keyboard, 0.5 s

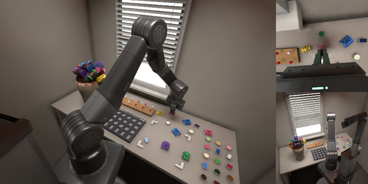R 274 591 674, 9 96 25, 87 5 -48, 6. Base. Camera 672, 4 56 83, 100 -6 0

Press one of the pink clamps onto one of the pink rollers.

> a78 r90 w21 i2 e4 j9 x6
